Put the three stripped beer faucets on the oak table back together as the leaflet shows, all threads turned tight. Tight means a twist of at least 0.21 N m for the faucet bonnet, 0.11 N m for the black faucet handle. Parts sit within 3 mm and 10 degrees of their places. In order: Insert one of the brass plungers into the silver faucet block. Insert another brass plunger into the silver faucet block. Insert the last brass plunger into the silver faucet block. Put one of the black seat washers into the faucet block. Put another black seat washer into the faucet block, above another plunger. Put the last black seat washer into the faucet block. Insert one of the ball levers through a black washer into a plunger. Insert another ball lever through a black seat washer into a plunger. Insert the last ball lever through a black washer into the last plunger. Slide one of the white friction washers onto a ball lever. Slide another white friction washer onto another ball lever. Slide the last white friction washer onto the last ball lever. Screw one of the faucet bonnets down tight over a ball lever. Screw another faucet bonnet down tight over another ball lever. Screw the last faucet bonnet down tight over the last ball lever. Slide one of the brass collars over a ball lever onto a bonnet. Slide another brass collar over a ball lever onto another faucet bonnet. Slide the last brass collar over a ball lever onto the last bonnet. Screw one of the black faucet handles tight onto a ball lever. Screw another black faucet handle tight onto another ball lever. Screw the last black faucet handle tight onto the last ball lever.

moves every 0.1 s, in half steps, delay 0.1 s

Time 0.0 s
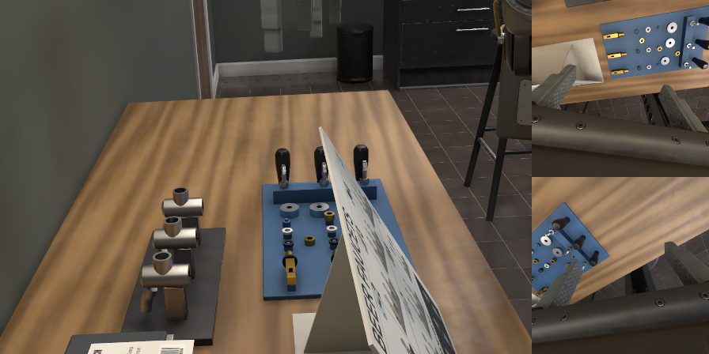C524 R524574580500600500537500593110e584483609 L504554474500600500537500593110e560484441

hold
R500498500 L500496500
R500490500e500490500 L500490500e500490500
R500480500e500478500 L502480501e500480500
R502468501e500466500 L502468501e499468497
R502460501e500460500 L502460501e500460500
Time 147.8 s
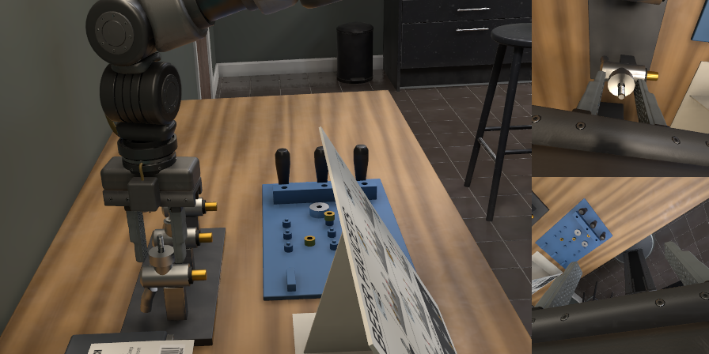C524 R524515580500600500537500593110e585425609 L460615446500600500600500496039e515523436

L502500501500386500500e500506500
L500500500500386500500
L499498502500384500500
L499498502500384500500
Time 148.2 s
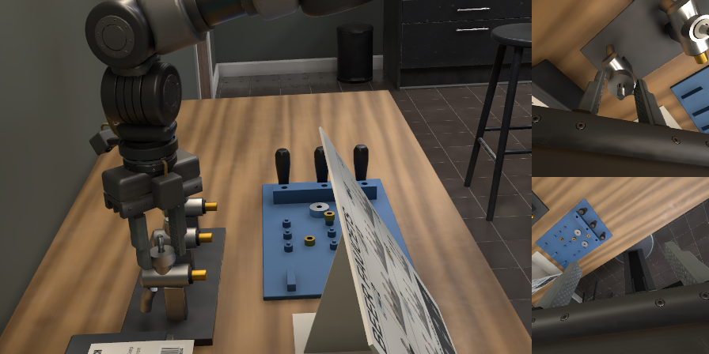C524 R524515579500600500537500593110e585425609 L460615446500600500572500570039e515524436

L502500501500386500500
L500500500500386500500
L502500501500386500500
L499500502502386501500
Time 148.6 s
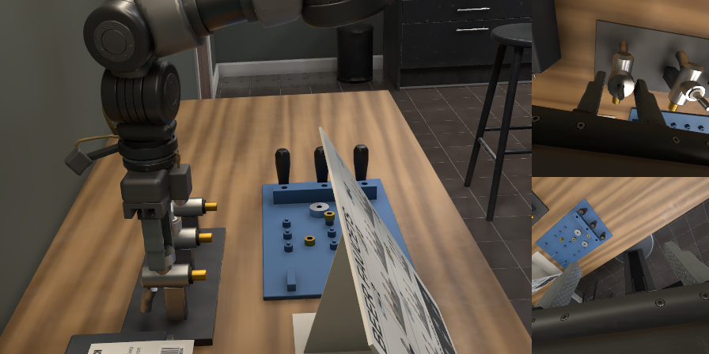C524 R524515580500600500537500593110e585425609 L460615446500600500499500600039e516527436

L500500500500386500500
L500500500500410500500
L502500501500452500500
hold
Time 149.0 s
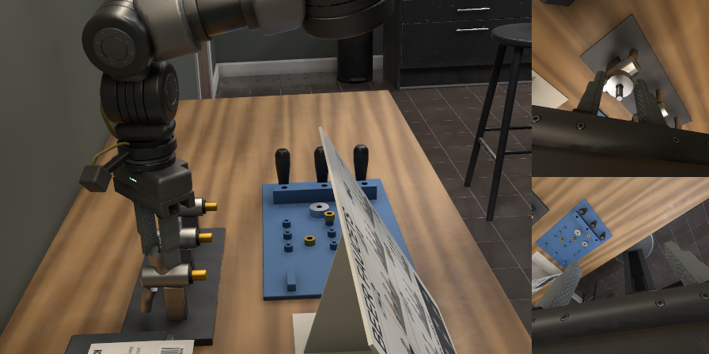C524 R524515580500600500537500593110e585425609 L460615446500600500431500572039e516530437

hold
L500498500500502500461
hold
L499498502500500500500
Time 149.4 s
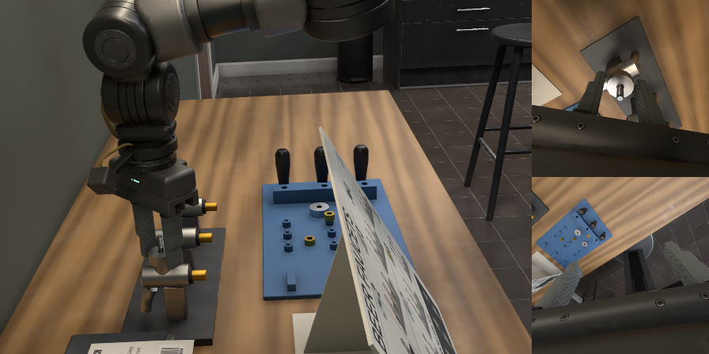C524 R524515579500600500537500593110e585425609 L460615446500600500426500568037e517530437

hold
L499500502500524500500
L500500500500566500500
L500500500500600500500
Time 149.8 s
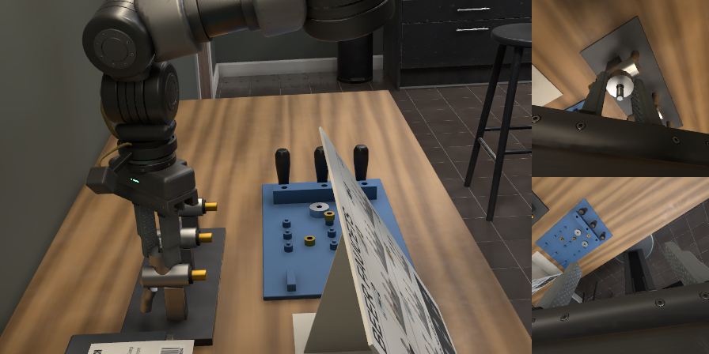C524 R524515579500600500537500593110e585425609 L460615446500600500434500576032e516530437

L500500500500614500500e497482495
L500500500500616500500
L500500500500616500500
L500500500500614500500
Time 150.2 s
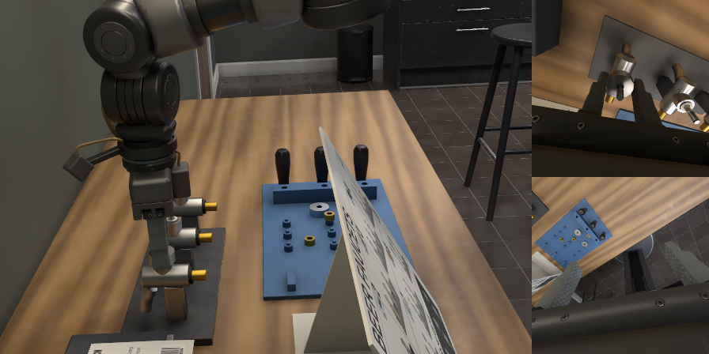C524 R524515580500600500537500593110e585426609 L460615446500600500497500600032e516527436

L500500500500616500500
L500500500500616500500
L500500500500614500500
L501500498500614500500
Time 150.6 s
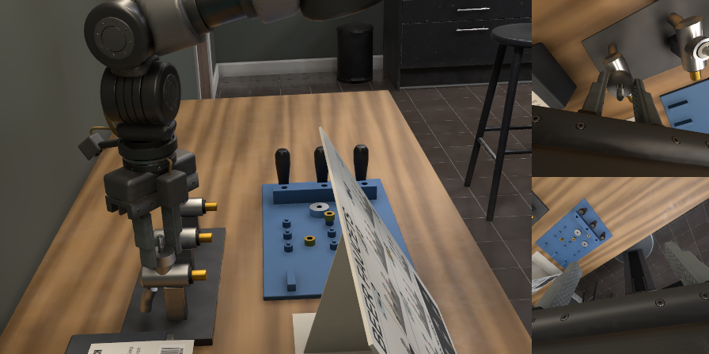C524 R524515580500600500537500593110e585425609 L460615446500600500570500571032e515525436

L501500498500616500500
L501500498500616500500e494480500
L499500497500616500500
L499500497500614500500
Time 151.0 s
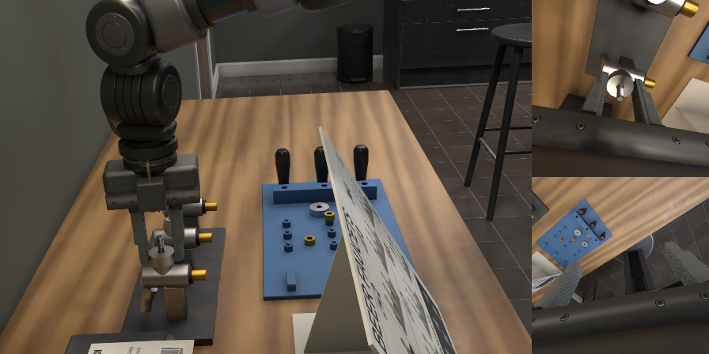C524 R524515580500600500537500593110e585425609 L460615446500600500600500498032e515522436

L499500497497614501500
L498500499499614502500
L498500499500616500500
L498500499500614500500
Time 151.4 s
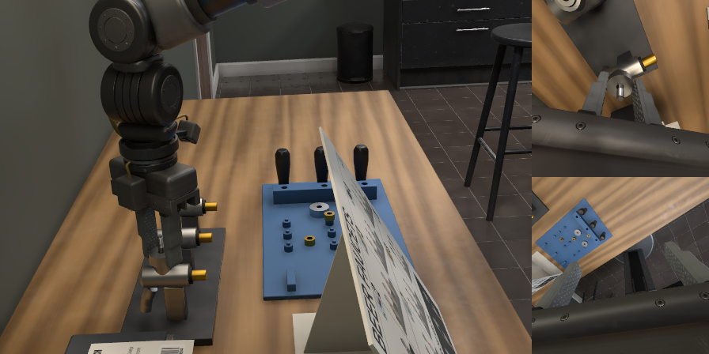C524 R524515580500600500537500593110e585425609 L460615446500600500561500420032e514519436

L498500499499614502500
L498500499499614502500
L498500499500616500500
L498500499500616500500
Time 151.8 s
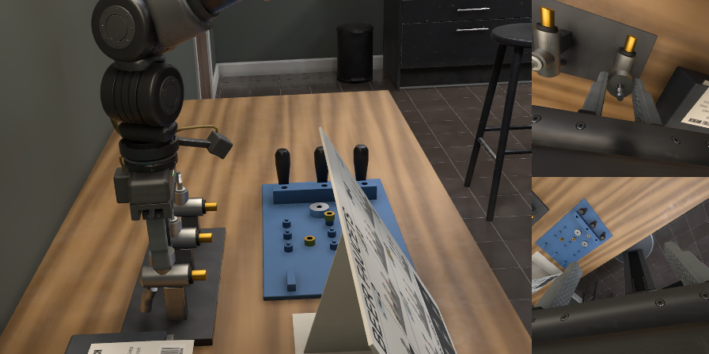C524 R524515580500600500537500593110e585425609 L460615446500600500495500400032e513517436

L497500501500616500500e491480508
L497500501500614500500
L497500501500614500500
L497500501500592500500
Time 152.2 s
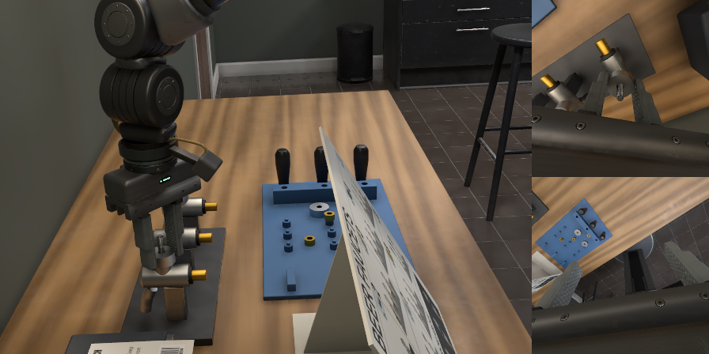C524 R524515579500600500537500593110e585425609 L460615446500600500418500443032e512513438

L497500501500548500500
L499500502500514500500
hold
hold
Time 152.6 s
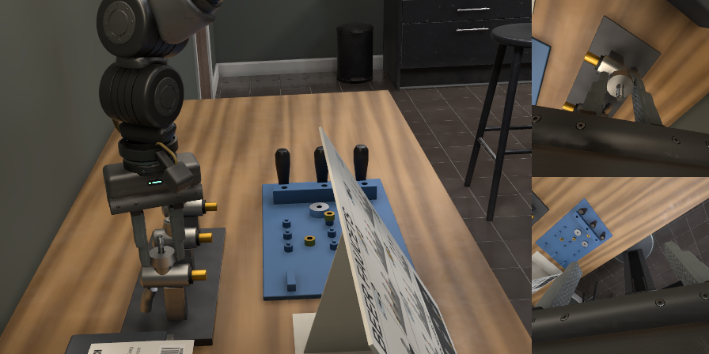C524 R524515579500600500537500593110e585425609 L460616446500600500404500471032e511512438

L499500502500544500500
L499500502500588500500
L499500502500612500500
L499500502500608500500
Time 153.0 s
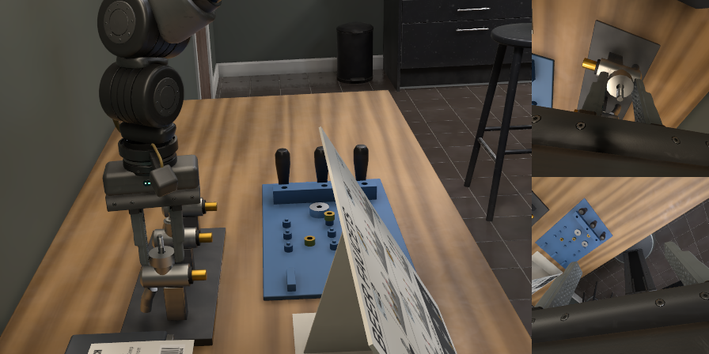C524 R524515579500600500537500593110e585425609 L460616446500600500400500500032e511511438

L499500502500570500500
L499500502500528500500
hold
hold
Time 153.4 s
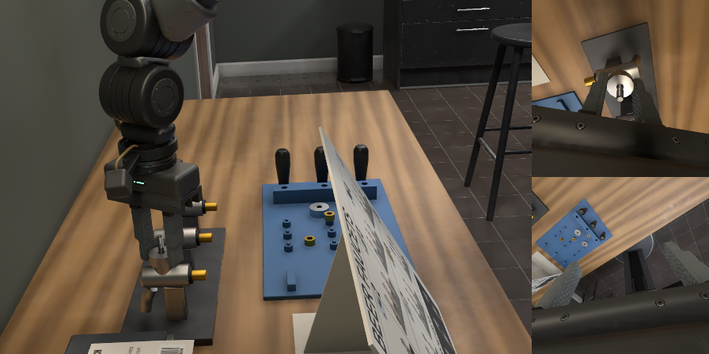C524 R524515579500600500537500593110e585425609 L460616446500600500413500549032e510509439

L499500502500500500510
L499500502500500500507
hold
hold
L500500500500492500500
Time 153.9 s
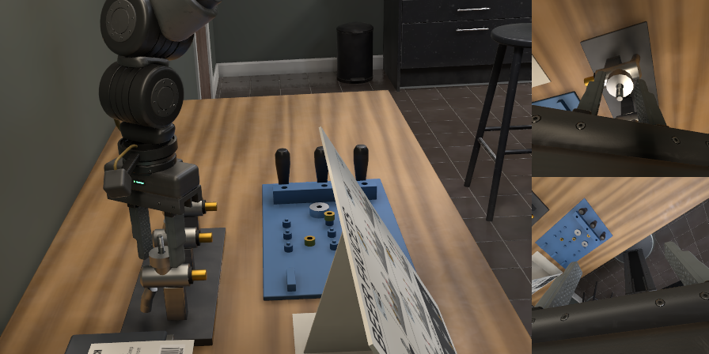C524 R524515579500600500537500593110e585425609 L460616446500600500413500549039e510509440

L501498498500454500500
L501498498500412500500
L503500499500390500500
L502500501500386500500
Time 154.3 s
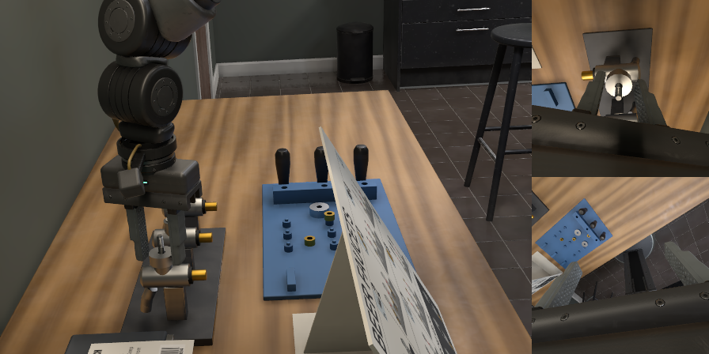C524 R524515580500600500537500593110e585425609 L460615446500600500402500521039e511510439

L500500500500384500500
L500500500500384500500
L502500501500384500500e506510495
L502500501500384500500
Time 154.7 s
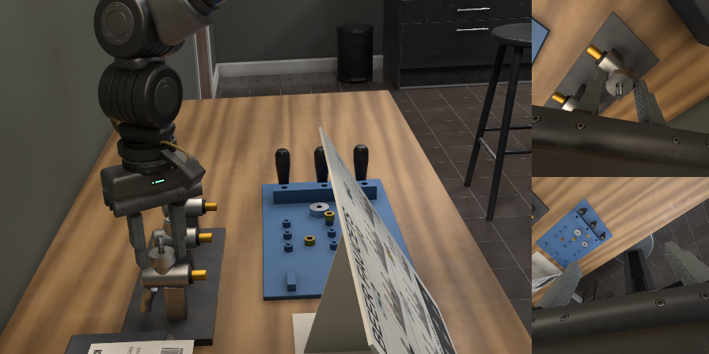C524 R524515580500600500537500593110e585425609 L460616446500600500417500444039e512514437

L500500500500384500500
L500500500500384500500
L500498500500384500500
L500498500500384500500
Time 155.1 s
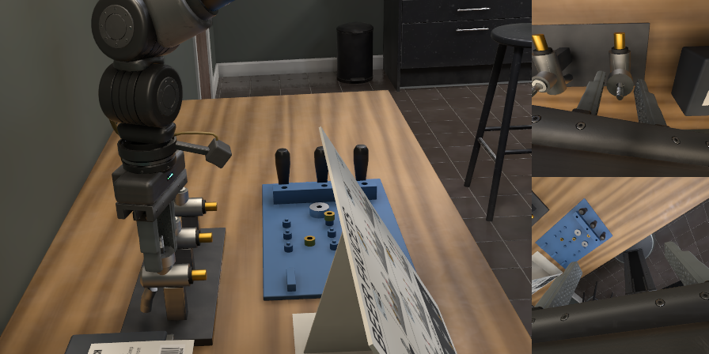C524 R524515580500600500537500593110e585425609 L460616446500600500484500401039e513516437

L502500501500384500500
L502500501500386500500
L500500500500386500500
L500500500500384500500
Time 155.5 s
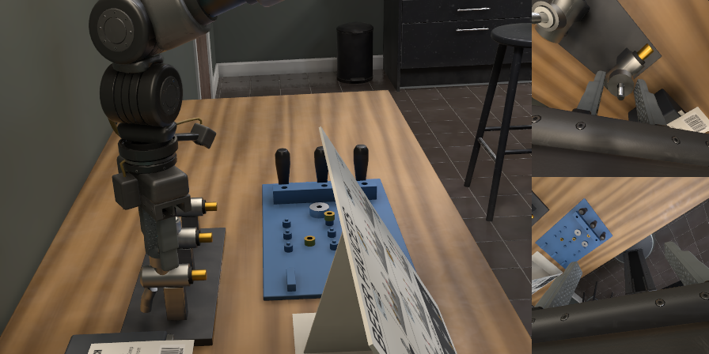C524 R524515580500600500537500593110e585425609 L460616446500600500561500421039e514520436

L499500502500384500500
L500500500500384500500e499508502
L500500500500384500500
L502500501500384500500
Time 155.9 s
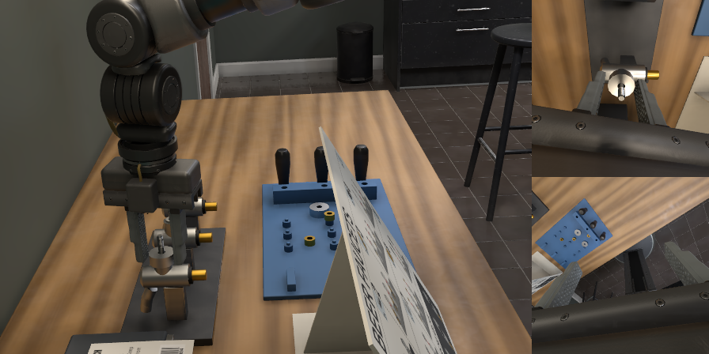C524 R524515579500600500537500593110e585425609 L460616446500600500599500490039e515522436

L502500501501384498500
L500498500501384498500
L500498500500384500500
L501500503500384500500
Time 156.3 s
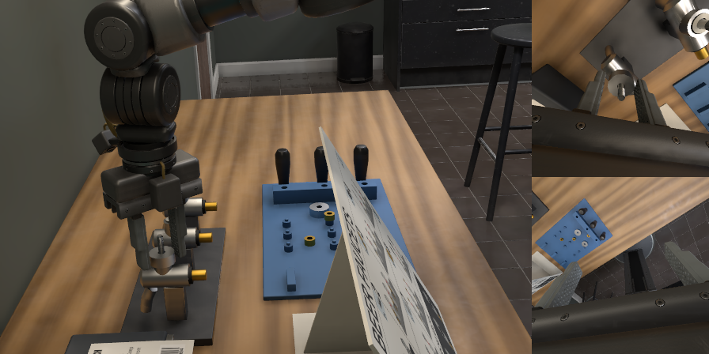C524 R524515580500600500537500593110e584425609 L460615446500600500576500565039e515525436

L501500503500384500500
L502500501500384500500
L500500500500386500500
L500500500500384500500
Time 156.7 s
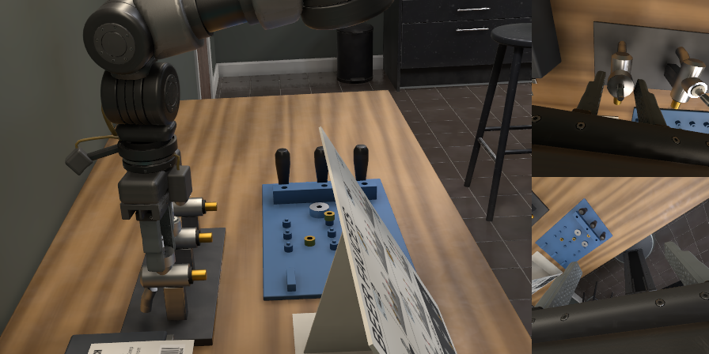C524 R524515580500600500537500593110e584425609 L460616446500600500505500600039e516528436

L500500500500386500500e499506502
L500498500500392500500
L500498500500430500500
L502500501500470500500
